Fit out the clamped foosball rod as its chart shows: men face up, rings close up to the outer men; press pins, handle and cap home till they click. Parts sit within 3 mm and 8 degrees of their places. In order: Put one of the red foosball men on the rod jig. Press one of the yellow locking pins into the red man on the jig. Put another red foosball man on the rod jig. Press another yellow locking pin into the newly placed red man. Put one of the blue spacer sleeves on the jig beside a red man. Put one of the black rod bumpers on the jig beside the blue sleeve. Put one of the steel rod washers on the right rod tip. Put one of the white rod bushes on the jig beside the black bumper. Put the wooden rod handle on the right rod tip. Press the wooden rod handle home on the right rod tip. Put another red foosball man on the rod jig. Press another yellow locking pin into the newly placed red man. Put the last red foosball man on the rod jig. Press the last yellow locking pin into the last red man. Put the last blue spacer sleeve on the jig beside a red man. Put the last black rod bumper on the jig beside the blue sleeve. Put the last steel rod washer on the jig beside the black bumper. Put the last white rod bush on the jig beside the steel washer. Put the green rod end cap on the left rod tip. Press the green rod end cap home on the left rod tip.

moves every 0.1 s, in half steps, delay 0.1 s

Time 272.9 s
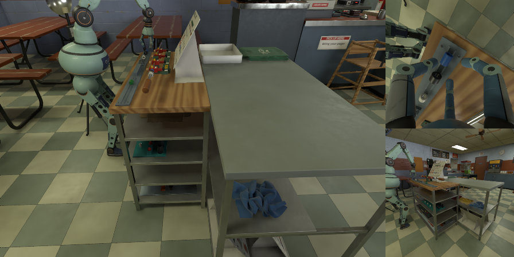C534 R408614717489599500599511504054t500465647i530517647m470517647e373482687

hold
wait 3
R499518502
R501536504499498502500
R501540503
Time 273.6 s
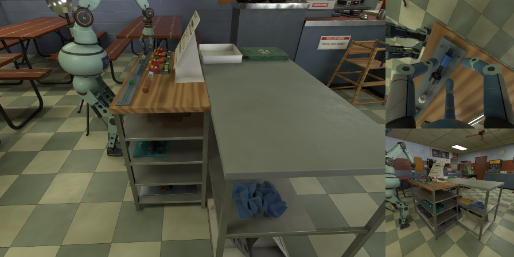C534 R408617717489599500599511505054t500465647i530517647m470517647e375484689

R500532500
R498518499
hold
hold
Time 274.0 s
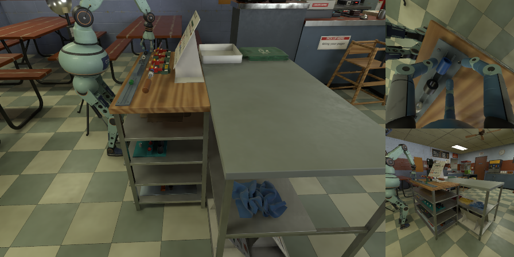C534 R408622718488599499599512505054t500465647i530517647m470517647e377487690

Rt500505500i495497500m505497500
hold
Rt500505500m505497500
Rt500501500i495497500m505497500
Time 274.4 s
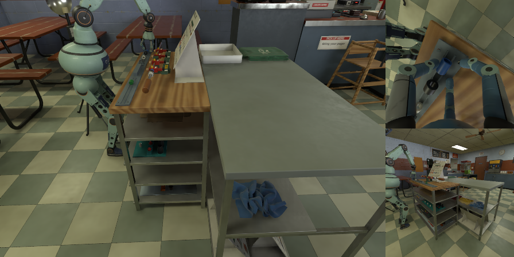C534 R408622718488599499599512505045t500469647i526515647m474515647e377487690

Rt500499500i495497500m505497500
Rt500499500m505497500
Ri495497500m505497500
Ri495497500m505497500
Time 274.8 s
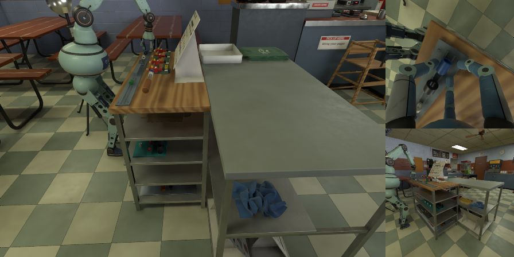C534 R408622718488599499599512505037t500468647i521512647m480512647e377487690

Ri495497500m505497500
Ri495497500m505497500
Ri495497500m505497500
Ri495497500m505497500
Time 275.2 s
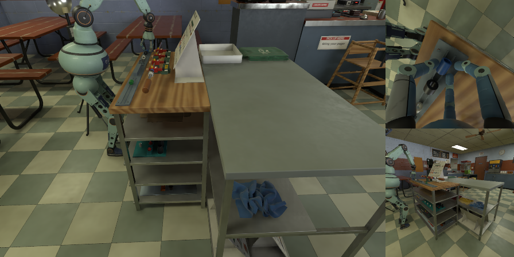C534 R408622718488599499599512505028t500468647i515509647m485508647e377487690

Ri495497500m506497500
Ri495497500m506497500
Ri495497500m506497500
Ri495497500m506496499
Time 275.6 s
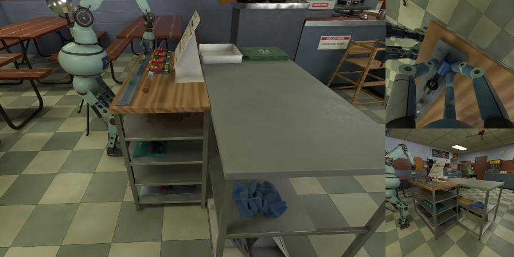C534 R408622718488599499599512505019t500468647i510506647m492505647e377487690

Ri495497499m505497499
Rt500503499i497498498m503498498
Rt500507498i492496495m508495495
Rt500511497i488493492m513493491
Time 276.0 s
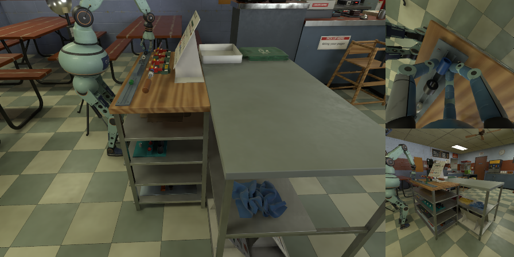C534 R408622718488599499599512505014t500469646i507503647m494503647e377487690

Rt500512496i486493491m514492490
hold
Rm514492491
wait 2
R504476501501500498500
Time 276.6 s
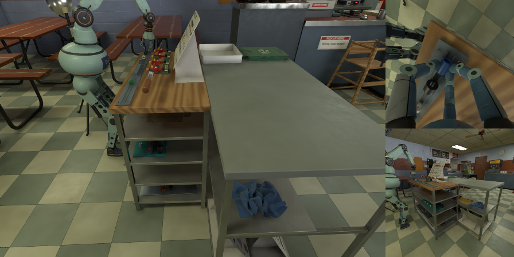C534 R408622718488599499599512505012t500470646i506503646m495503646e377487690

R511452506501500496500
R529442519499500491500
R552444533499502485500
R568448541501502479500
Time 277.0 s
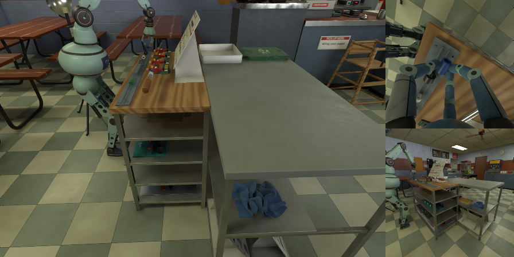C534 R415611722495600500600505505012t500470646i506503646m495503646e372482688

R573456539502502477500
R578474530500502477500
R580492520499502478500
R566504511502502484500
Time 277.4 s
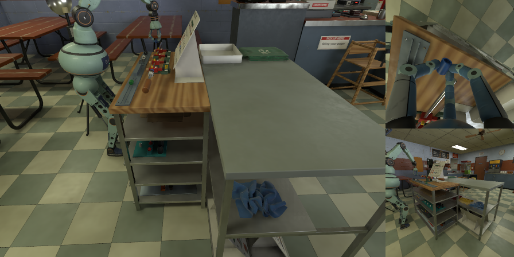C534 R432605729511599500599489503012t500470646i506503646m495503646e373483690

R545508504502500488500
R521508501500500494500
hold
R500500500501500498500
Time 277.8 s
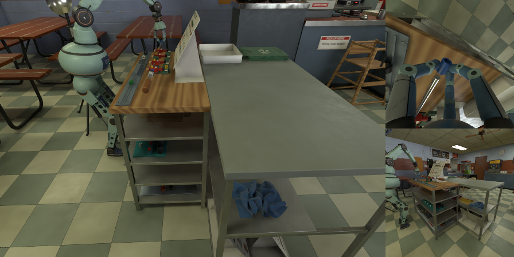C534 R438606729516599500599484503012t500470646i506503646m495503646e375486691

hold
hold
hold
hold
R500500487498500499500
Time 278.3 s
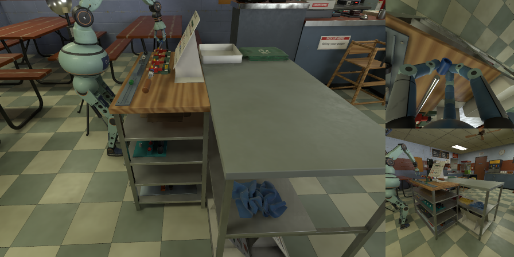C534 R438606729517599501598483503012t500470646i506503646m495503646e375485691

R502502475
R502502475
R500500481
R499500485
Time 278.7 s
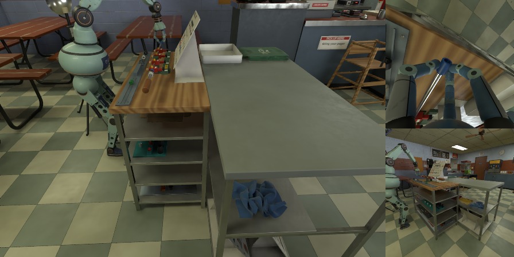C534 R439606725517598500598483503012t500470646i506503646m495503646e375484689

R500500487
R503500492
hold
hold
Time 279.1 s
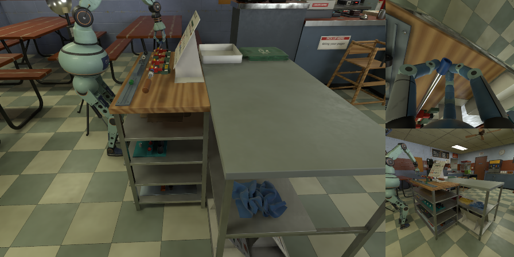C534 R439606723517599500598483503012t500470646i506503646m495503646e375484688

hold
R502502475
R501502449502500501500
R503500427506500500500
R506502413506498500500
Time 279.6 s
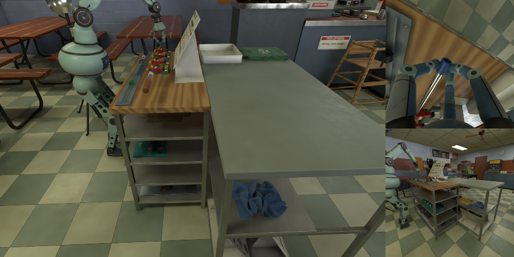C534 R439606716517599501598483503012t500470646i507503646m495503646e374482683

R504502406506498500500
R504502406
R505502408502500501500
R505502410
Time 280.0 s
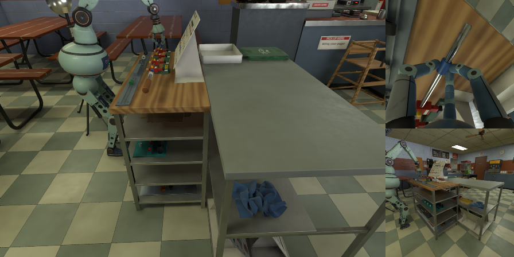C534 R440606698517598505598483503012t500470646i507503646m495503646e374479674

R504500412500500500500
R504500418
R503502437
R503502456
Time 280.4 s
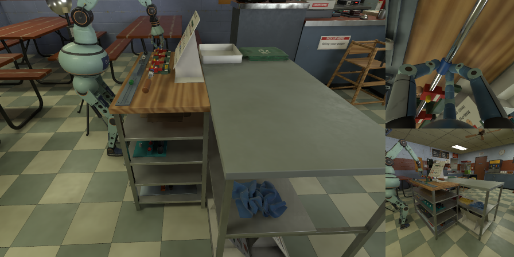C534 R440606679517598506599483503012t500470646i507503646m495503646e374477666

R502502477
hold
hold
hold
